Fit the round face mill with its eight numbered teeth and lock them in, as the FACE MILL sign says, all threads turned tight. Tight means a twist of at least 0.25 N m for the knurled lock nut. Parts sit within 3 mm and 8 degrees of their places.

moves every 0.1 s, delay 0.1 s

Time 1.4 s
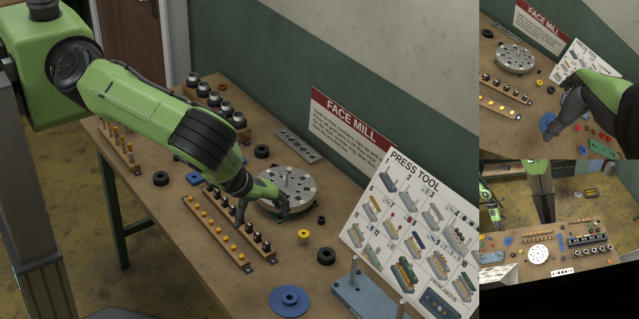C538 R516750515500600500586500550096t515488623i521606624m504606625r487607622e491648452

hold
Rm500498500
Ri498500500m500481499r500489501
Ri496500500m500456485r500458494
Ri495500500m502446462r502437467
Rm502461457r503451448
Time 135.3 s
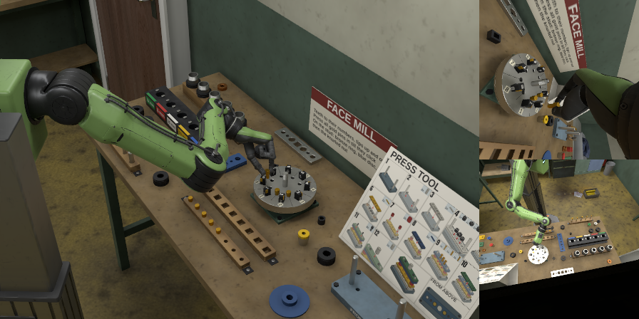C538 R524773586530577444592490537002t516534624i517557626m507545563r490543556e483727531

R536506535504494506500
R530516530504492506500
R521525523504491505500
R512526513504493504500
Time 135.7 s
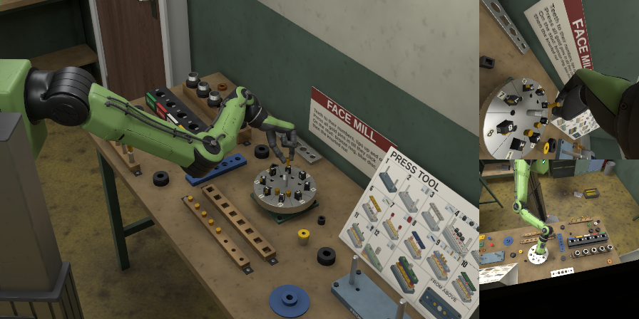C538 R541775602527582450590498544002t516534624i517557626m507545563r489543555e481728545

R505523506503495502500
R501517501503497501500
R500513500t502513496i501486495
Rt502508498i501491497
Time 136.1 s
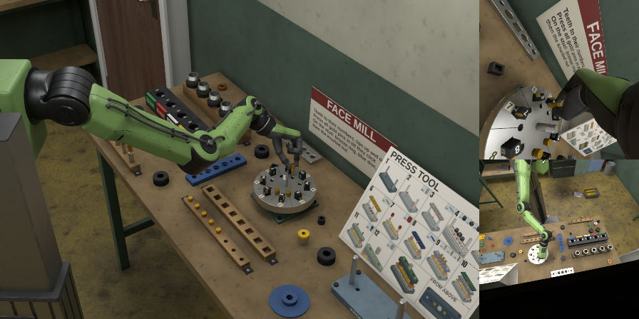C538 R544785606527585455586499551002t516534624i517557626m507545563r489543555e478729549

R499502501500499500500t502507498i501492498r500500501
R499500500t501507498m500500501
R500500500500500500500
R500500500
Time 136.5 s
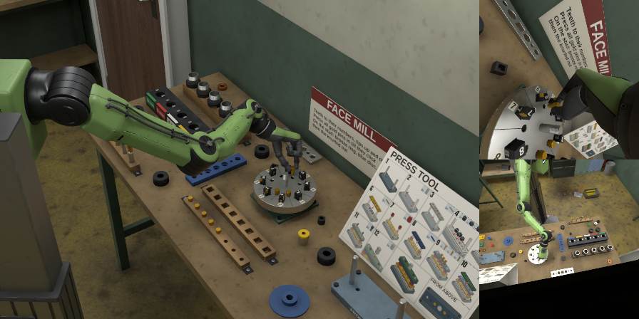C538 R544786606527586456586499552003t517533624i516558626m507545563r489543556e478730549

hold
hold
hold
R500502499
R501505499500499500500
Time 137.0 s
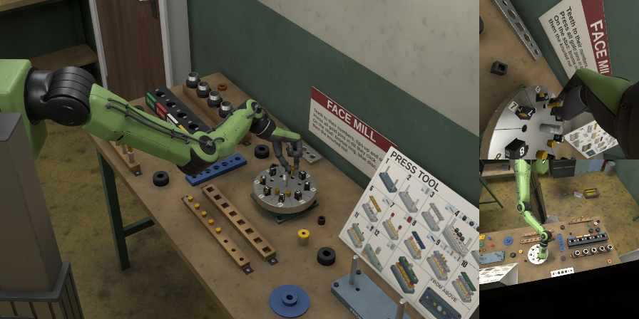C538 R544787606527586456586499552003t517533624i516558626m507545564r489543556e478730549

R500506499
R500505499500499500500
R500505500500499500500
R500505500500499500500
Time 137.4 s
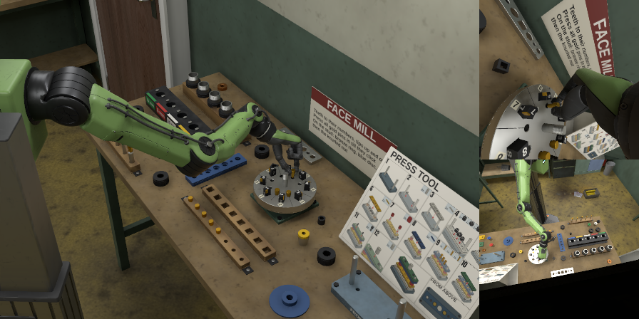C538 R544789606527586457585500553003t517533624i516558626m507545564r489543556e478731549

R500503500500499500500t499507498m500500501r501500501
R500502500500499500500
hold
R499501500
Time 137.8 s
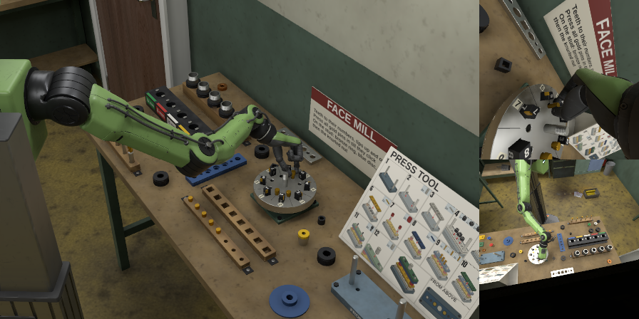C538 R544790606528586457584500554003t516533624i516558626m507545564r490543557e477731549

hold
hold
R499503499500499500500t501509497i502490496
R499507499t501514495i503485494
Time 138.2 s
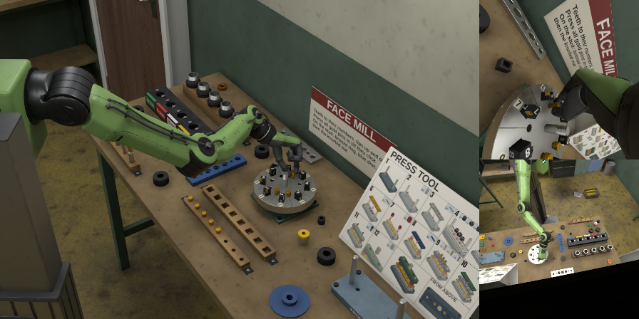C538 R544791606528586458584500554003t516533624i516558626m507545564r490543557e477731549

R499508499501499501500m500500499r499500499
R499508499t502517494i503482493
R499508498t503519493i504478491
Rt504521492i504475489m500500499
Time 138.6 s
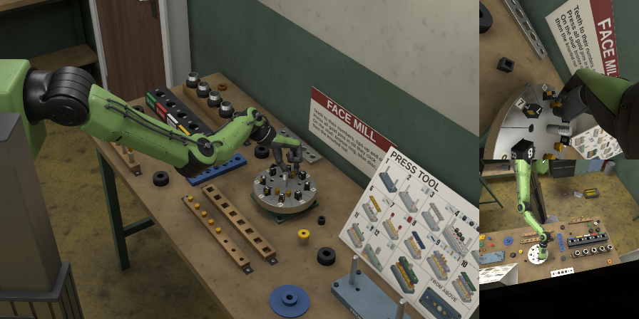C538 R544792606528587459583499555001t514535623i516558626m507545564r489543556e477731548

R499506498t504524490i505472487
Rt504527488i506470485
Rt504528488i506469484
Ri506468484
R499504499t503521492i504476489
R499502500t501507498i501491498
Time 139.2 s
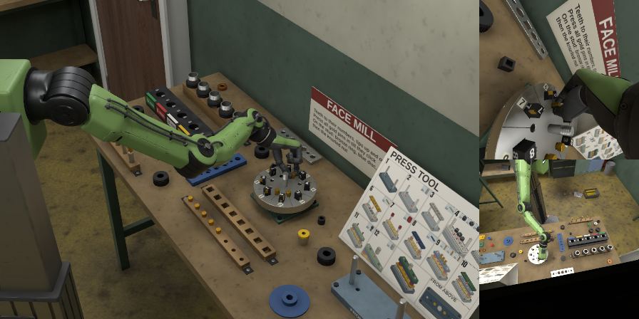C538 R544793606528587459583499555001t515536623i516558626m507545563r489543556e477732548

R500500500t500499500i500501500
Rt500498500i499502500
Rt500497499i500503499
Rt501497500i500503500
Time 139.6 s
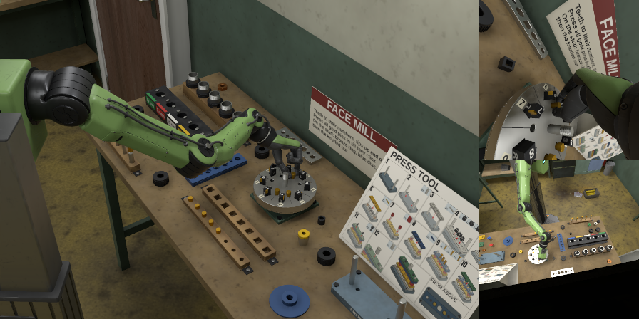C538 R544793606528587459583500555005t514533624i516560626m507545563r489543556e477732548

R500498500500500500500i500503500
R500493501t500499500i500503500
R500486501499501499500t500501500
R498477499498503498500i500503500m500500501r500500501
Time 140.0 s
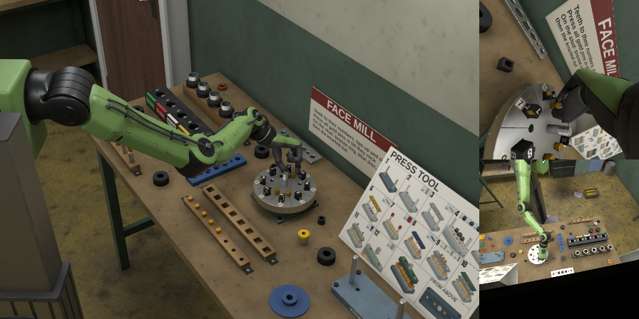C538 R544792606528586458583499555008t515531624i516563626m507545563r489543556e477731548

R494470495498505496500t500498501i499503500m500498504r500499505
R483469487499506494500t500497501i499502500m500500506r501497506
R471473478500506492500m500499504r501498507
R462482471501504492500t500498500m500498504
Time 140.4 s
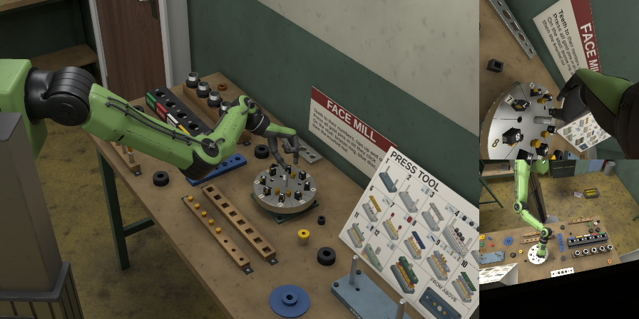C538 R541781603530584455587496550010t515530624i515566626m507544567r490541561e480729544

R457492467502502494500i500499500m499498504r500500503
R457499467503501496500
R458501467503501497500m500500502
R458504467503501499500m500501502
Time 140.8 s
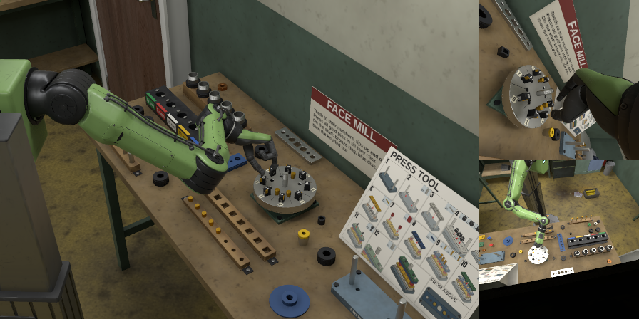C538 R523776589538582457587484547011t515528624i515566626m506542572r490540566e484725527

R457508466504500501500
R457510465504500503500
R458512464504501505500m500501501
R461515464505503507500
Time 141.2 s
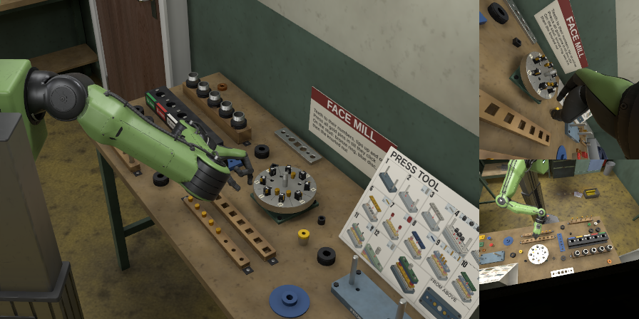C538 R505779574536585462587483546011t515528624i515566626m506543573r490540566e486719514

R465519464505504508500
R473526469505505509500
R482533476504505510500
R490532486503504509500
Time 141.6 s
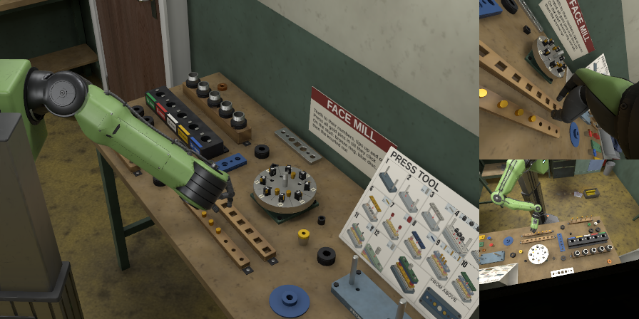C538 R492788561524591467591490540012t515528624i515566626m506543574r490540566e484717504

R495527495502503506500
R498520500501502504500
R499514500500501503500
R500507500
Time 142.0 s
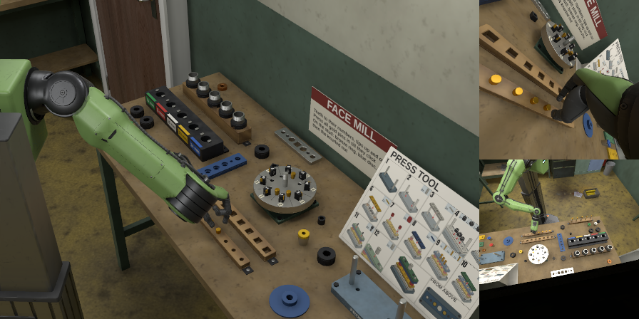C538 R490798558515594469593497536012t515528624i515566626m506543574r490540566e479722499

hold
hold
hold
R500504501500503500500
R500508501500506501500
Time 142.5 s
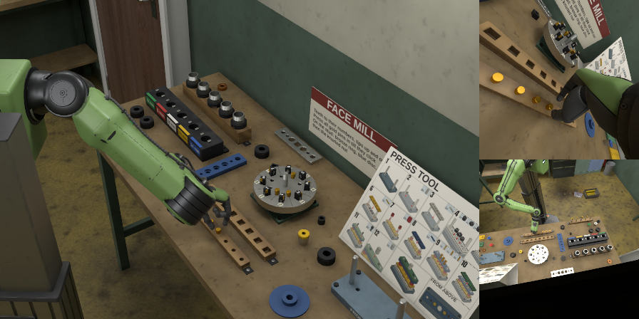C538 R490799558514594469593498536012t515528624i515566626m506543574r490540566e478723499

R500510500500507501500
R500509500500506501500t500504500i500494500
R500507500500504501500
R500505500500503500500t500504500i501493499
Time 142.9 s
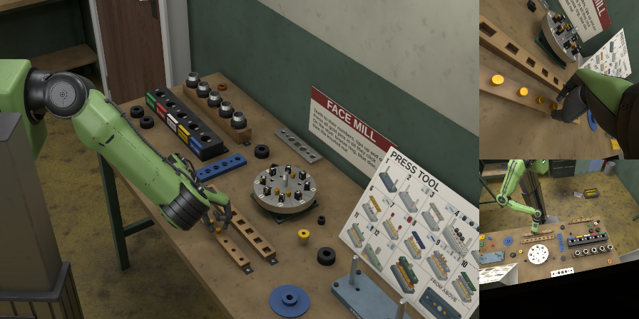C538 R490803559510594467596499528010t515529624i515564626m506543574r490540566e474728500

Rt500504500i501493499
R500501500t500504500i501494500
R500500500500500500500t500502499i500497499
Rt501508497i501492496m500500498r500500498
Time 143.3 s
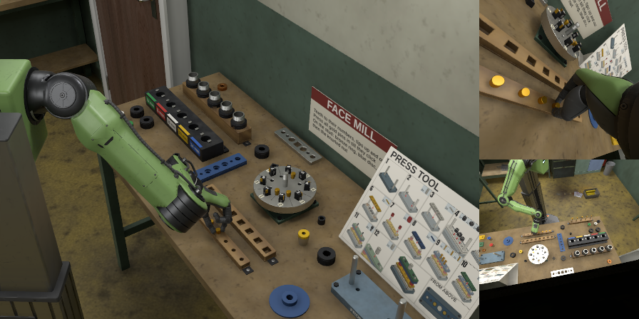C538 R490804559509594467597499525004t515532624i516558626m506543574r490540566e473730500

Rt502514495i503487494m500500497r500500497
Rt502515495i503486494m500500497r500500497
Rm500500497r500500497
Rm500500497r500500497
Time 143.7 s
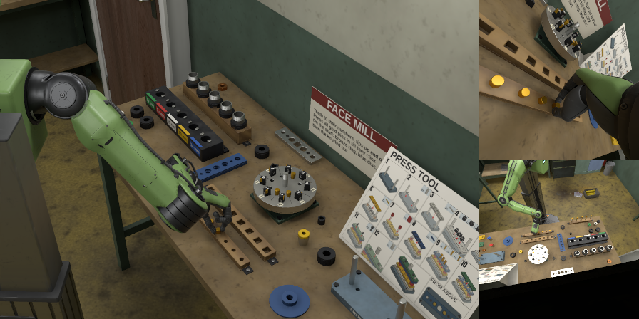C538 R490804559509594467597499525002t515533624i517557625m506544571r490540563e473730500

Rm500500497r500500497
R500499500m500500497r500501497
R499493500500499499500
R498486500500499498500m500500497r500501498
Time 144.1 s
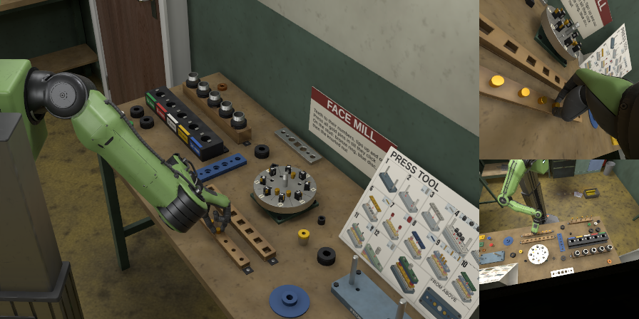C538 R490804559509594467597499525002t515533624i517557625m506544568r490541559e473730500

R498476501499498496500
R499467503498497494500t502514496m500500497r500501498
R504460510497497492500
R512459519496498490500
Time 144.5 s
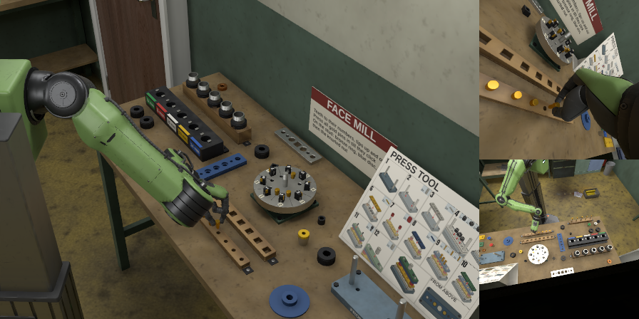C538 R489795559515593467596494528002t515533624i517557625m506544564r490542557e477725501

R524466527495501490500i501487495m500501499r500501500
R535476532495505491500
R544486533496509493500
R548492532498511496500
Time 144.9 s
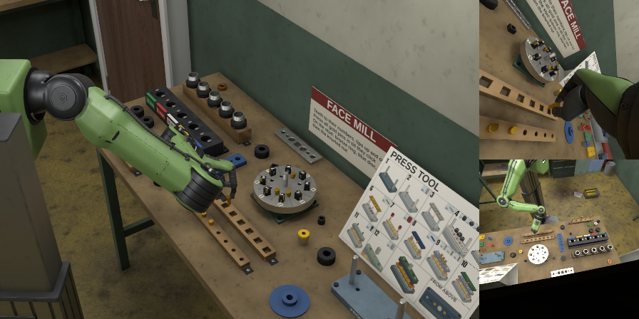C538 R499781569527588460595483528002t515533624i516557625m507545563r490543556e482725511

R549495531499512498500
R550495530499512500500
R551494529500513503500
R551494527502512505500
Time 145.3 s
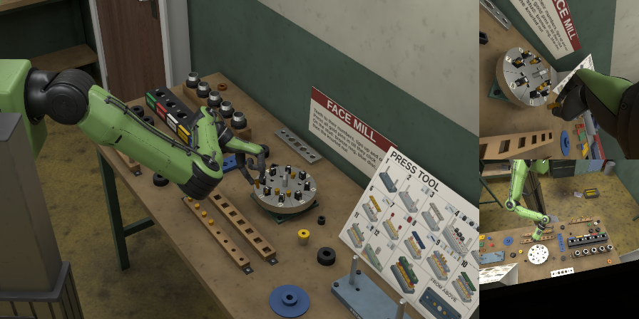C538 R519778582522586453598481511002t515534624i516557625m507545563r490543556e481729528

R550494526504511506500
R548496523506509508500
R543504520507506509500
R536513516509502508500
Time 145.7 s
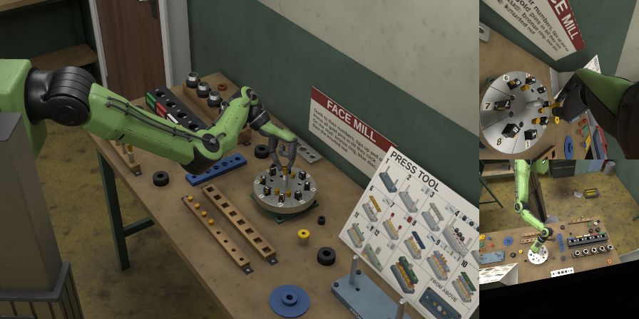C538 R537776592508588453599489495002t515534624i516557625m507545563r490543556e481726550

R522520510508498504500
R509522504505496501500
R502520501503497499500
R501514500502498499500
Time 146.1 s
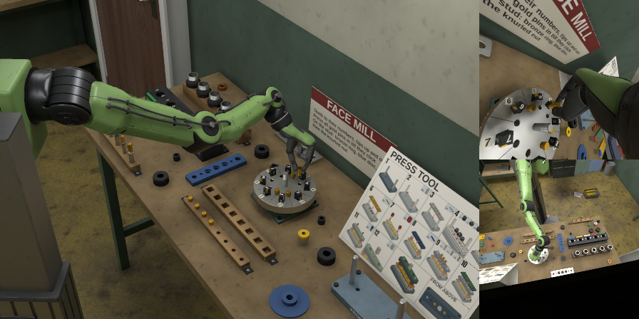C538 R549782598497593463600500493002t515534624i516557625m507545563r490543556e479722561

R500508500
hold
hold
hold
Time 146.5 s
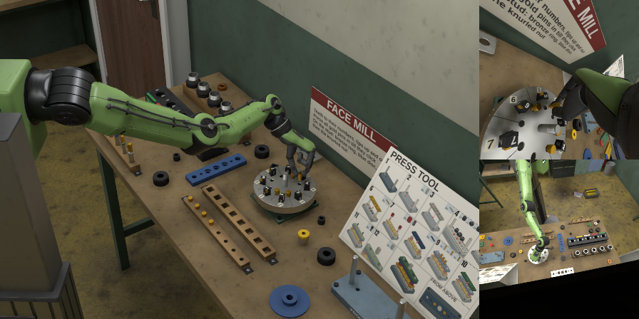C538 R549786598499593464600500495002t515534624i516557625m507545563r490543556e479724560

R500503500501499500500
R500507500t503514495
R500507500500498501500
R500505500
R500504500501499500500
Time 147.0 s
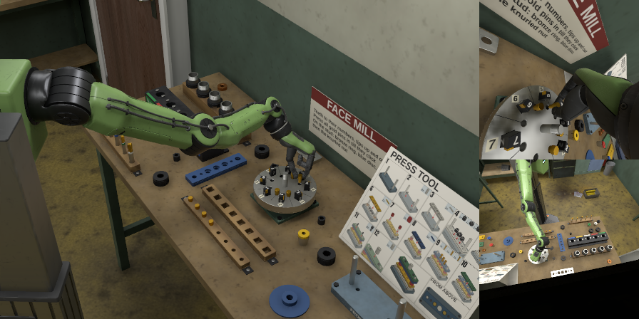C538 R549788598499594465600500496002t516534624i516557625m507545563r490543556e478724561

R499504500501499500500
R499504500500499500500
R500503500500499500500
hold
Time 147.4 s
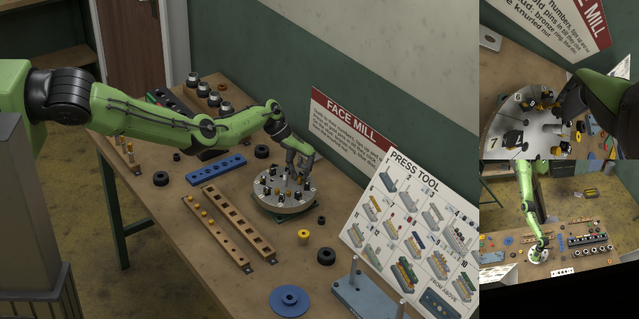C538 R549790598499594465600500498002t516534624i516557625m507545563r490543556e478724561

hold
hold
R499503500500499500500t502521492i504479491m500500501
R499506500500498500500t503527488i505473487
